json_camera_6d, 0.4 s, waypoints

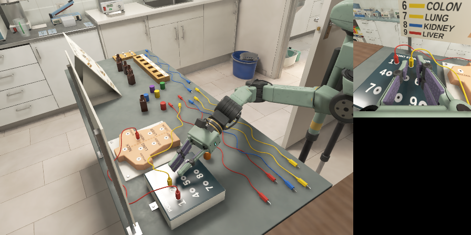R 7 145 669, -65 70 -29, -70 -41 58, 20. Base. Camera 611, -7 -79 -60
{"arm": {"position": [0.007, 0.145, 0.669], "rotation": [-0.286, -0.584, -0.760, -0.701, -0.413, 0.581], "gripper": 0.020}, "base": [0.000, 0.000, 0.000]}

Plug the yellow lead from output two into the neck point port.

{"arm": {"position": [0.017, 0.014, 0.733], "rotation": [-0.407, -0.238, -0.882, -0.831, -0.304, 0.466], "gripper": 0.020}, "base": [0.000, 0.000, 0.000]}
